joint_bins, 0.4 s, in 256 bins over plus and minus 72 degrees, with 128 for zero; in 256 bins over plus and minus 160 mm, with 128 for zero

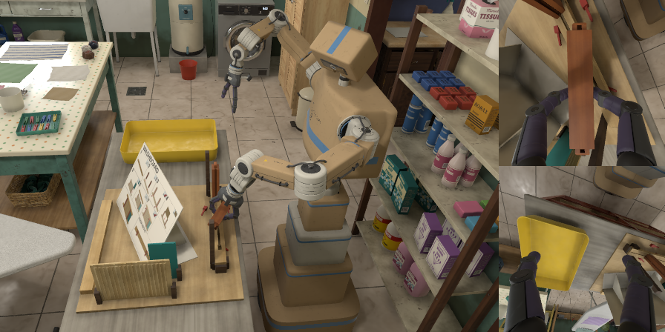R joints 136 40 -124 107 -69 23 49, 422 -298 297, 19 6 -98, -26 97 1, 126, tips 0 -74 146, 0 74 147. L joints 93 46 -99 93 -61 -3 110, 495 271 148, 30 -23 -92, -83 42 -38, 27, tips 0 21 145, 0 -22 146. Torso joints 588. Base. Camera 558 1317 1173, -12 -79 -61, -99 12 4

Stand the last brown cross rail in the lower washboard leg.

128 128 128 128 128 128 128 255 128 128 128 128 128 128 131 141 124 159 138 91 98 24 128 128 128 128 128 128 128 128 128 128
